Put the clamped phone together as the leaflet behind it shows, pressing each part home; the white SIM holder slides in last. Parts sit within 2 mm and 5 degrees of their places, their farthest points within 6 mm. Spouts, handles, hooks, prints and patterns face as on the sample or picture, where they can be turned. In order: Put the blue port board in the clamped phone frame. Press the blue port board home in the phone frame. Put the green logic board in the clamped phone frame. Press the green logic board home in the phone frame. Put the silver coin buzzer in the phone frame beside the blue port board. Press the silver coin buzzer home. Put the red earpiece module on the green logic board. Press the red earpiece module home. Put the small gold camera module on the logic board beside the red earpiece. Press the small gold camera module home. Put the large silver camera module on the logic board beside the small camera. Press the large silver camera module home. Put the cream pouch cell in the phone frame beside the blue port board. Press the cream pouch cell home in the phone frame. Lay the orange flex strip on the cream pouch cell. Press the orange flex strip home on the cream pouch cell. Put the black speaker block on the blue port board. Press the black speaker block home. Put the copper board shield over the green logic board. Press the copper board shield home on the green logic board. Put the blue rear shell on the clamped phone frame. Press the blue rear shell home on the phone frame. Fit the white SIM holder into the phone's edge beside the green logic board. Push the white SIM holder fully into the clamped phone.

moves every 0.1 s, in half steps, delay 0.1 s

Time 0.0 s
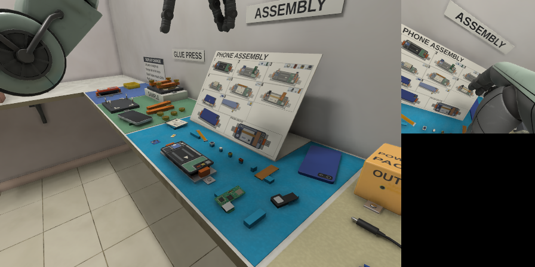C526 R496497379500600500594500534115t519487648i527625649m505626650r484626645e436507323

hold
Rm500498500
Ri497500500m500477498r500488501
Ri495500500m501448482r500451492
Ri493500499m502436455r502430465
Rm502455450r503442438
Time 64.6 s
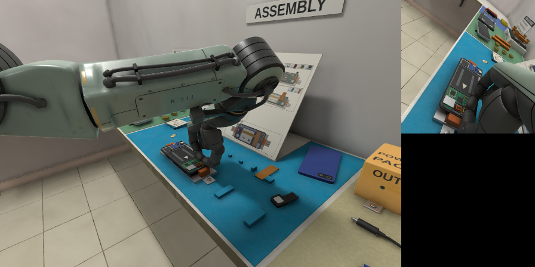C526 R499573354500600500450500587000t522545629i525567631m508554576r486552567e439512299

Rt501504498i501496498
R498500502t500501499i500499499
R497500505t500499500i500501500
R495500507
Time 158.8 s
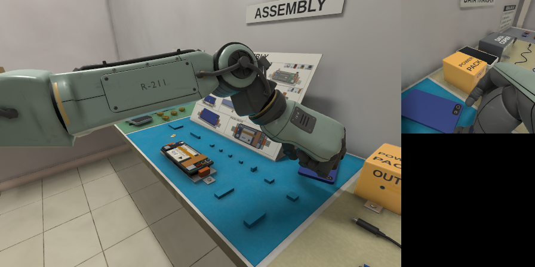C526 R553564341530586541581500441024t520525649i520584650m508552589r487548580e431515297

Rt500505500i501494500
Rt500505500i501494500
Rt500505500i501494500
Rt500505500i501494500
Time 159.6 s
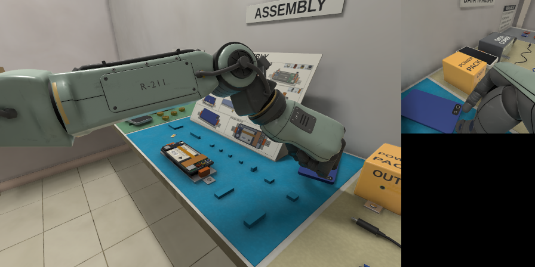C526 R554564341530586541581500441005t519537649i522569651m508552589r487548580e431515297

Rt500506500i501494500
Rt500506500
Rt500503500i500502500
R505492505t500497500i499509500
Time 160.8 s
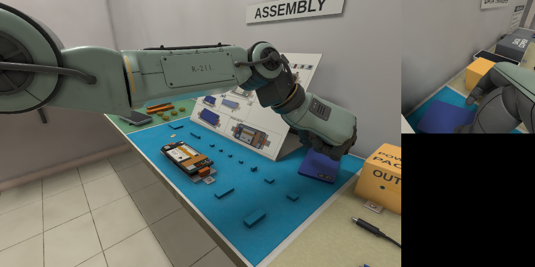C526 R569566356530586540580500441031t519522649i520591651m508552590r487548580e451505309

R505516505500502500500t500488500i500511500
R500510500t500489500i500511500
Rt500490499i500510499
hold
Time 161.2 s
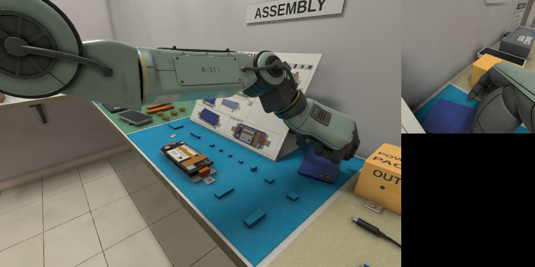C526 R571569357530587540580500440053t519507649i520606651m508552590r487548580e452504311

Rt500496500
hold
R500506500
R500512500
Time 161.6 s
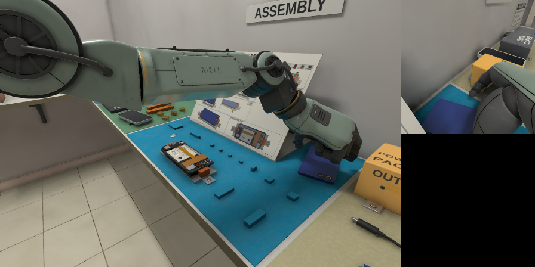C526 R571569357530586540580500440061t519502649i520610650m508552590r487548580e452504311

R502520500
R502526500
R500524500
R498516500
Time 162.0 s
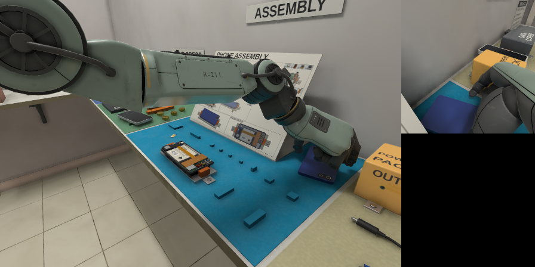C526 R571574357530587540580500440061t519502649i520610650m508552590r487548580e454503311

R500508500
hold
Rt500501500
R500502500
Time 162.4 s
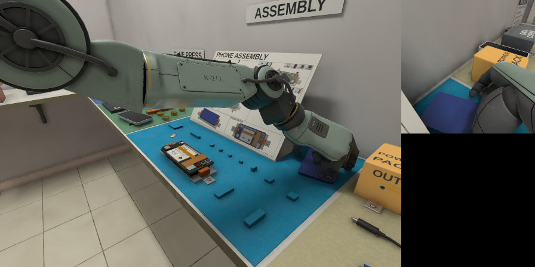C526 R571575357530586540580500440061t520501649i520610650m508552590r487548580e454503311

Ri500497501
Rt500504500i500493500
Rt500505500i500494500
Rt499505500
Rt499505500i500495500
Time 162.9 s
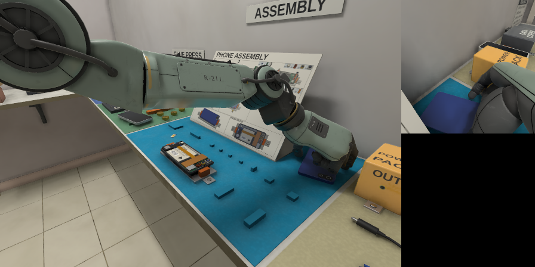C526 R571575357530586540580500440055t521504649i520605650m508552590r487548580e454503311

Rt499505500i500494500
Rt499505500i500494500
Rt499505500i500494500
Rt499505500i500495500
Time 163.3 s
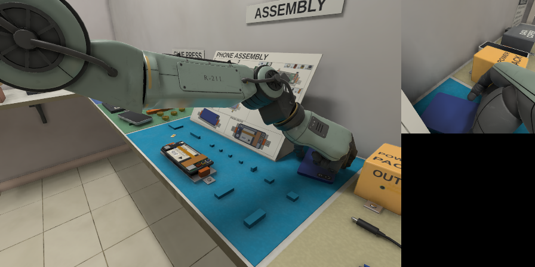C526 R571575357530586540580500440049t520508649i520599650m508552590r487548580e454503311

Rt499505500i500495500
Rt499506500i500495500
Rt499507500i500494500m500500498r500500498
Rt499508500i500493500m500500497
Rm500500497r500500497
Rm500500498
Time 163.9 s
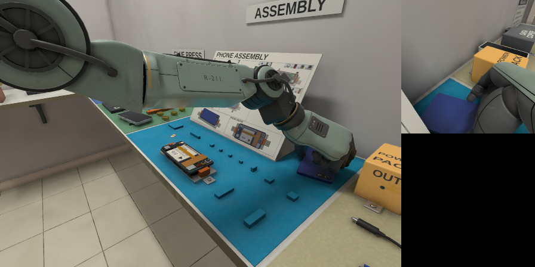C526 R571575357530586540580500440045t520510649i520596650m508552587r487548577e454503311

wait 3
R500502498
R500498498
R500496500
R500492500t500508500i501493499m500500499
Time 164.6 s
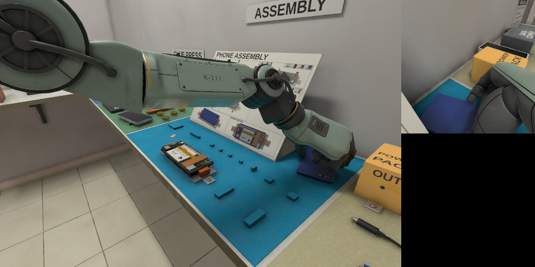C526 R571574357530586540580500440041t520513649i520594650m508552586r487548576e454503311

R500486500t500508499i501493499
R500482500t500508499i500493499r500501499
R500478500t500508499i500493499m500500499
R498486500t500508499i500492499r500501498
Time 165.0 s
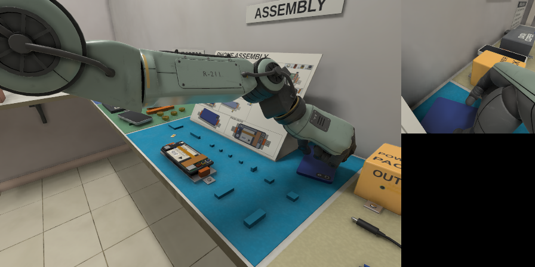C526 R571571357530587540580500440026t520523648i520584649m508552585r487549575e453504311

Rt499499501i499502501m500500505r500499504
Rt499500501i499501501
R500500500t500502501i500500501
Rt500505500
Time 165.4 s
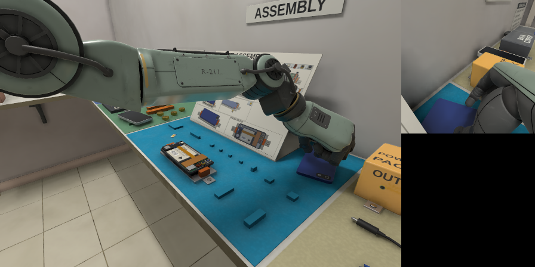C526 R571570357530587540580500440024t519525649i520584650m508552589r487548579e452504311

Rt500505500i500497500
Rt500505500i500496500
Rt500504500
Rt500504500i500496500
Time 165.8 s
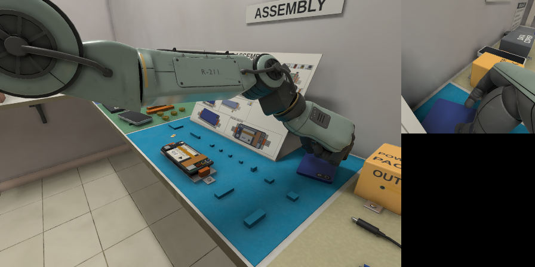C526 R571570357530586540580500440015t520531649i520580650m508552590r487548579e452504311

Rt500504500i500496500
Rt500504500i501496500
Rt500504500i501496500
Rt500504500i501496500
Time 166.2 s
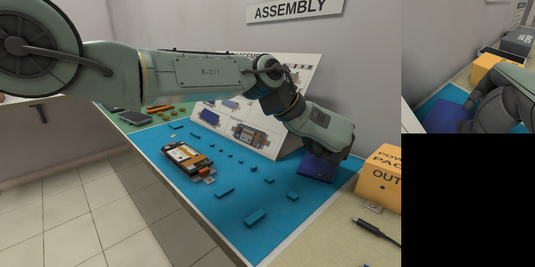C526 R571570357530586540580500440008t520536649i521575650m508552590r487548579e452504311

Rt500504500i500496500
Rt500504500i500496500
Rt500504500i500496500
Rt499504500i500496500
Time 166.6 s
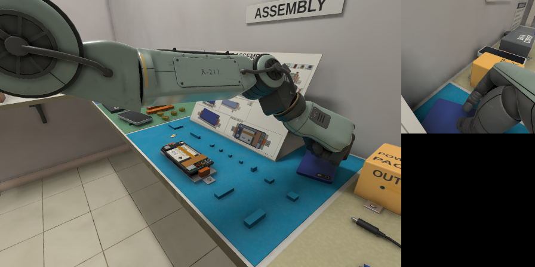C526 R571570357530586540580500440001t520541649i521570650m508552590r487548579e452504311

Rt499504500i500496500
Rt500504500i501496500
Rt500504500i500495500
Rt500497500i499504500
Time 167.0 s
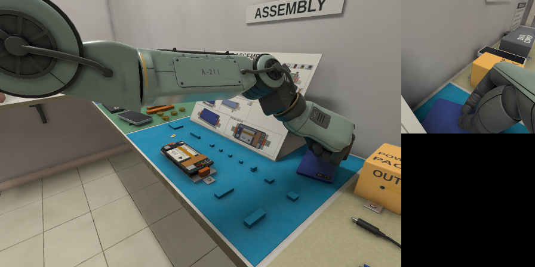C526 R571570357530586540580500440000t519546649i522565650m508552590r487548579e452504311

Rt500493500i499509500
Rt500489500i498512500
Rt500489500i498512500
Rt500489500i499511500
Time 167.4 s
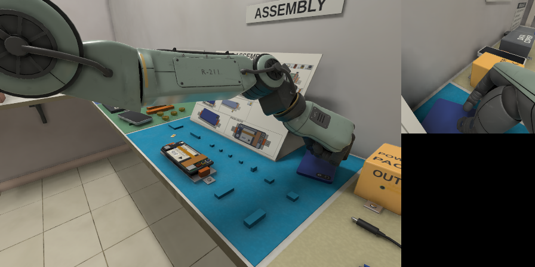C526 R571570357530586540580500440010t519536649i521577650m508552590r487548579e452504311

Rt500489500i499511500
Rt500489500i499511500
Rt500488500i499511500
Rt500489500i500510500
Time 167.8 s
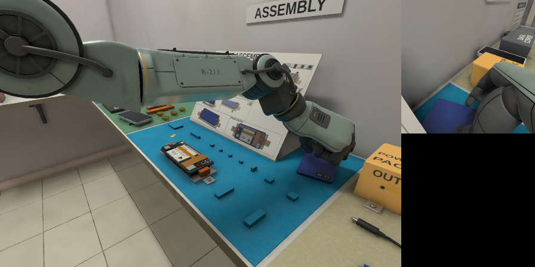C526 R571570357530586540580500440031t519522649i519591650m508552590r487548579e452504311

hold
hold
hold
hold
R500504502
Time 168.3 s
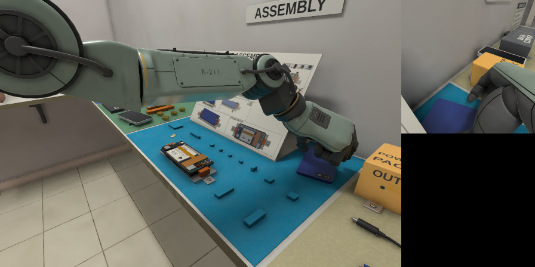C526 R571570357530586540580500440041t519515649i520597650m508552590r487548579e452504311

R498508502
R496510503
R498510502500498500500
hold
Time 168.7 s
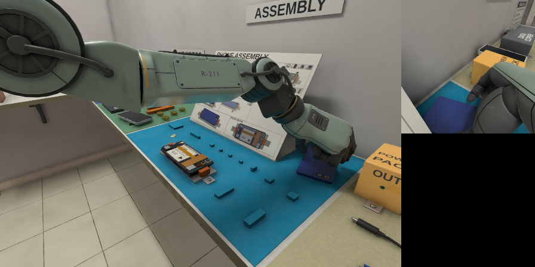C526 R570572358530587540580500440041t519515649i520597650m508552590r487548579e453504311

R500500500
hold
hold
R500500500498500500500
R500500500496500503500
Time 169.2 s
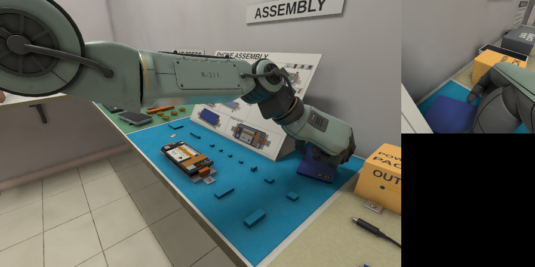C526 R570572358530587540580500441041t519515649i520597650m508552590r487548579e453504311

R500500502495500503500
R500500502491502506500
R500502502489502506500
R503500504487500507500
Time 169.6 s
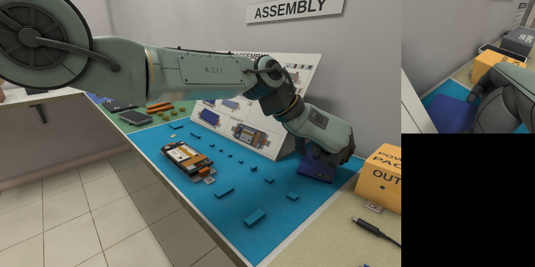C526 R570572358527590534580499440041t519515649i520597650m508552590r487548579e455502313

R500502502487500507500
R500500502491500506500
R500504502
R500506500498500502500
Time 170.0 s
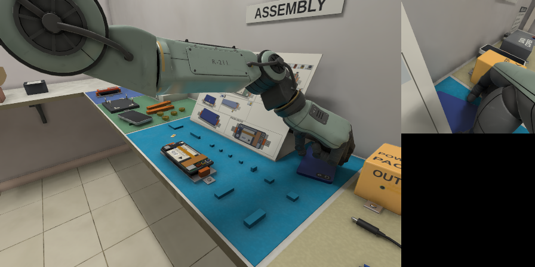C526 R570573358523593528580498440041t519515649i520597650m508552590r487548579e458499316

hold
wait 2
R500502500t500506500i500497500
Rt500507500i500495500
hold
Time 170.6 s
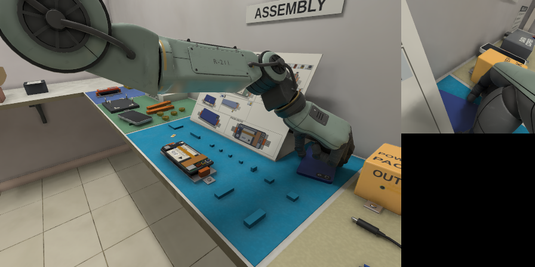C526 R570574358522593528580499440039t519517649i520596650m508552590r487548579e459499316

Rt500505500i500495500
Rt500504500i500498500
Rt500504500i500499500
Rt500504500
R500504500t500504500
Rt500505500
hold
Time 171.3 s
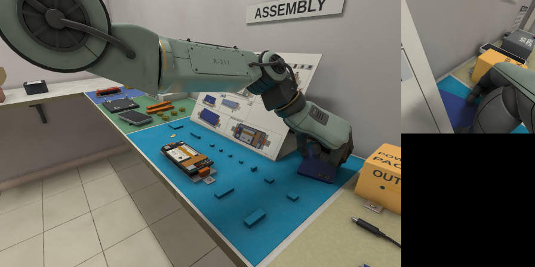C526 R570574358522593528580499440031t520523649i520594650m508552590r487548579e459499316

Rt500505500
Rt499505500
Rt499501499
Rt500507499i501492499m500500499r500500499
Rt500513497i501486498m500499496r500500497
Rt501517497i502483497r500500496
Rm500500496
Rm500500496r500500497
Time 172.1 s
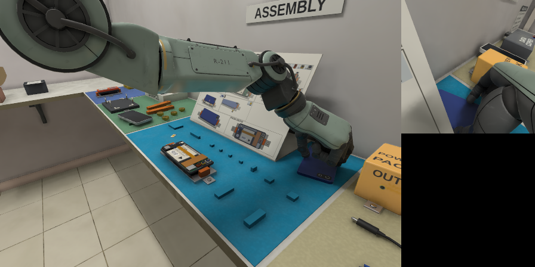C526 R570574358522593528580499440030t520523649i520593650m508552586r487548576e459499316

Rm500500496r500500497
Rm500500496r500500497
Rm500500496r500501497
hold
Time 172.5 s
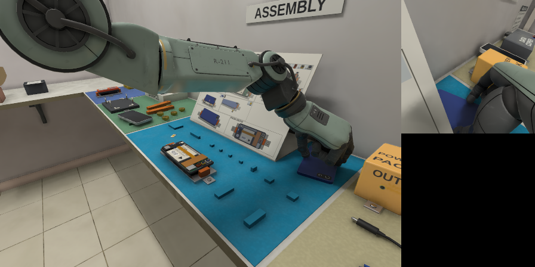C526 R570574358522593528580499440030t520523649i520593650m508552581r487548572e459499316

Rm500500497r500501497
R500502500
R500500500m500501498r500501498
R500494500
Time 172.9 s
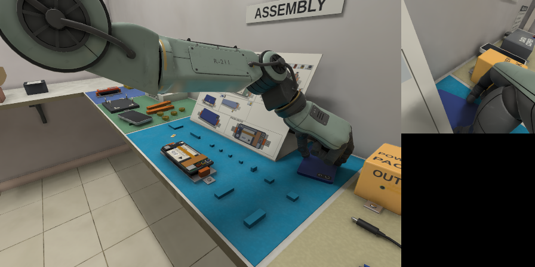C526 R570574358522593528580499440030t520523649i520593650m508552577r487550569e459499316

R500486498m500502499r500502499
R497482496
R494482493
R494486493
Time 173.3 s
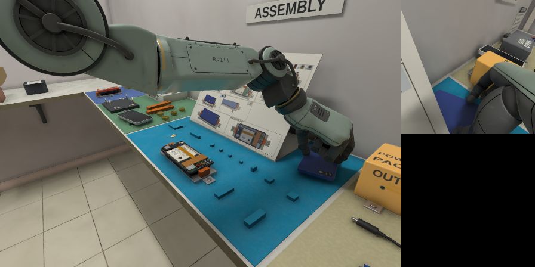C526 R570571357522593528580499440031t520523649i520593650m508554576r487552568e457501315

R497492495
R500496498
hold
R500498500
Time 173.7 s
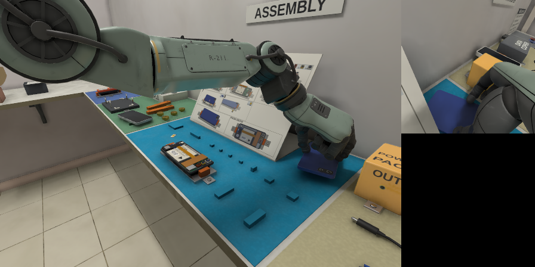C526 R569569357522593528580499440031t520523649i520593650m508554576r487552568e456501314

hold
hold
R500486500
R497472496
R486456482
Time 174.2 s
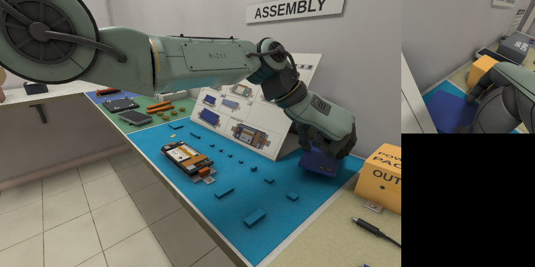C526 R569566356522593528580499440031t520523649i520593650m508554576r487552568e455502314

R472448465
R456458446
R441480433500498500500
R426494440500488500500
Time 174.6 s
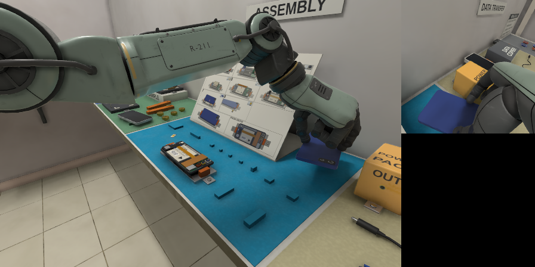C526 R560557345522593528580499440031t520523649i520593650m508554576r487552568e443510305

R413500457500478500500
R407502485500466500500
R404502512500456502500
R406502530500450502500
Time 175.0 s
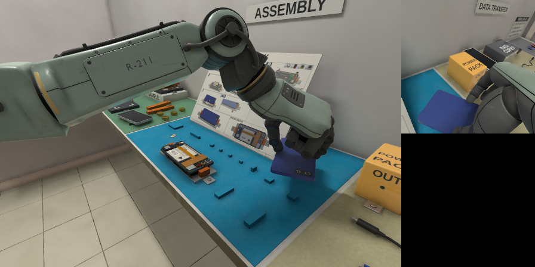C526 R539557342515593533592499462031t520523649i520593650m508554576r487552568e424516295

R408502538500448502500
R408502540500446502500
R408502540500446502500
R409502542500446502500
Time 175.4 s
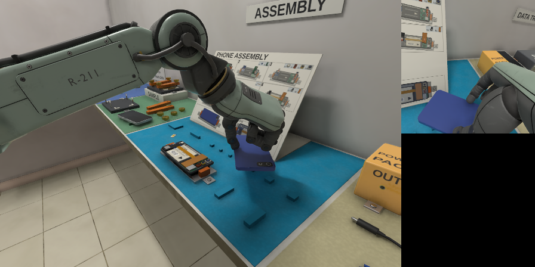C526 R519557350501594535600499500031t520523649i520593650m508554576r487552568e411518289

R409500542502448502500
R411502541502448502500
R413504541500450502500
R422508537500456502500
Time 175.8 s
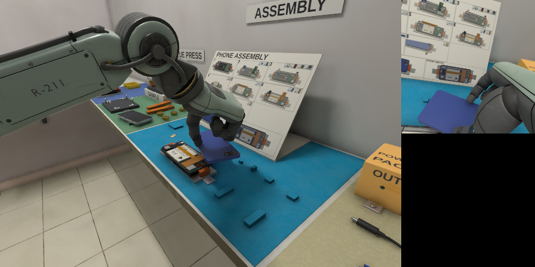C526 R498558359487594532593499538031t520523649i520593650m508554576r487552568e404518285

R435514530500462502500
R452524522501470504500
R468532515503480504500
R483528508502490502500
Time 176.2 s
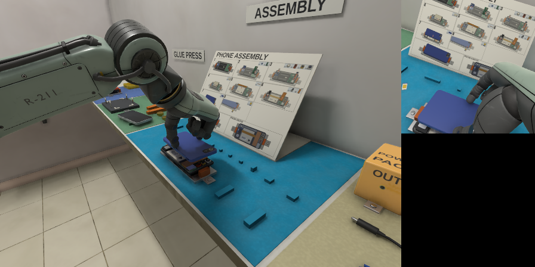C526 R487562364480594529582500558031t520523649i520593650m508554576r487552568e402518284

R493522504
R498512500
hold
hold
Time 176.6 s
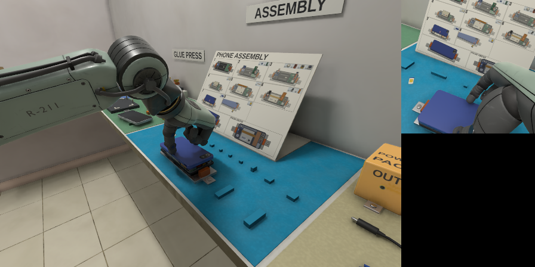C526 R486565364479593529581500559031t520523649i520593650m508554576r487552568e402518284

R502500500
R502502500502500502500
R500508500505500503500
R500510498
R500510498502502502500
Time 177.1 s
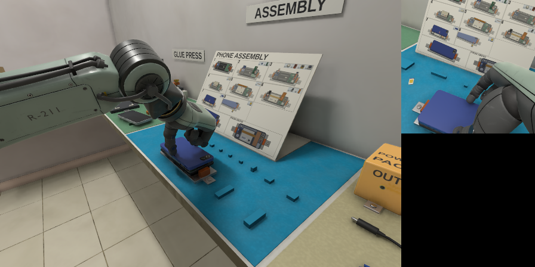C526 R486567364478592531581500559031t520523649i520593650m508554576r487552568e402518284

R500508500
hold
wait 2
Rt500512498i501488499m500499503r500499502
Rt500502499i500495499m500500507r500499506
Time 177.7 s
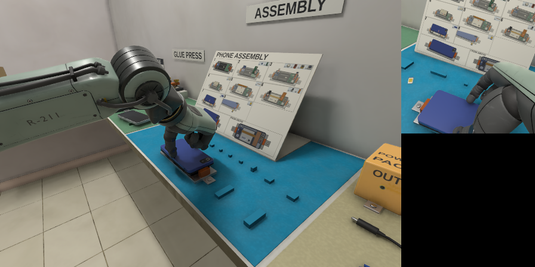C526 R486568364477592532581500558031t520523649i520593650m508554577r487551568e401518284

Rt499496500i499500500m500497510r500496509
Rt499495500i499501500m500499509r500497508
Rt499495500m500500506r500499506
Rt500495500i500502500m500501503
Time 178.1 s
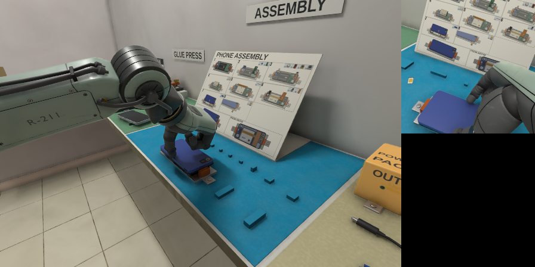C526 R486567364477592532581500558034t519519649i519593650m508552588r487548578e401518284

hold
Rt500499500i500502500
R500496500498500498500t500501500
R500494502495500497500
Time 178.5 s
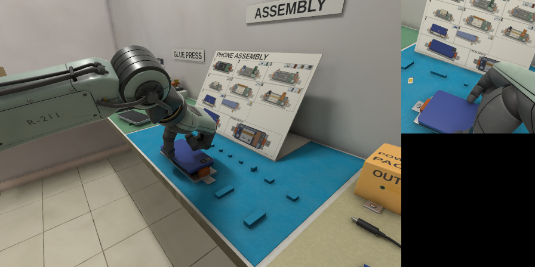C526 R486567364478592531581500558038t519517649i519595650m508553589r487549580e401518284

R499492504488500492500i500499500
R497490505479500486500t500501500
R495492505476500483500
R495496505474498481500
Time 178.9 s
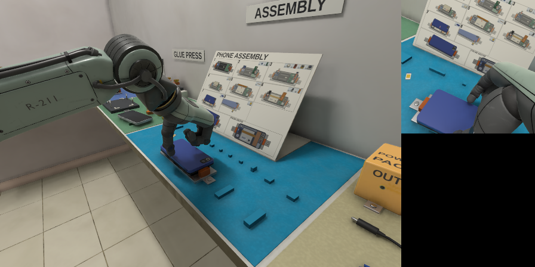C526 R486566364487597518582500558037t519518649i519594650m508553589r487549580e402518283

R495496505474498481500
R497498507478500482500
R499500504485500489500
R498500502491500494500
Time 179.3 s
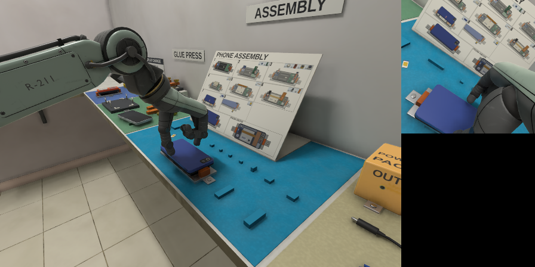C526 R486565365499600502581500558036t519518649i519594650m508553589r487549580e403518283

hold
hold
hold
R500500502t500503500i500496500
R501502504t500505500i500495500
